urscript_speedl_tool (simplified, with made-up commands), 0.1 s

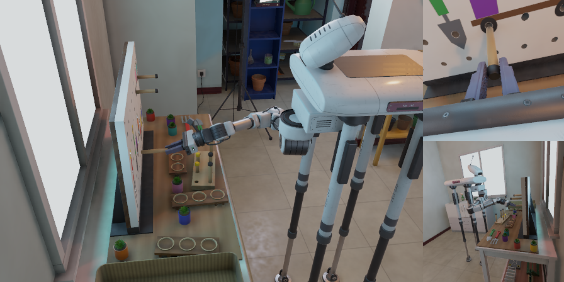R -178 924 1332, -94 33 -11, -11 0 99, 20. Base. Camera 1116, 0 55 83, 100 0 0

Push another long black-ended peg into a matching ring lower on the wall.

speedl(in_tool([0.015, 0.005, 0.018, 0.00, 0.00, 0.00]), a=5)
rq_move(254)
set_base([0.000, 0.000, 0.00])
